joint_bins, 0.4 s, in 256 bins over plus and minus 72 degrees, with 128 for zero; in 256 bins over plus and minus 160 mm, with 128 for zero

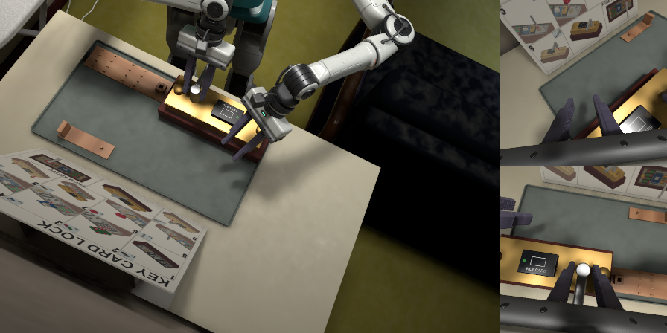R joints 92 8 -88 101 -109 97 103, 459 19 125, 37 -7 -93, -20 -98 0, 36. L joints 80 48 -77 97 -99 62 5, 589 152 127, 41 -39 -83, -69 -72 0, 40. Torso joints 387. Base. Camera 944 121 1044, -33 9 -94, -21 96 16

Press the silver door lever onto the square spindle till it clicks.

134 130 137 123 141 134 120 120 128 128 128 128 128 128 128 81 128 128 128 128
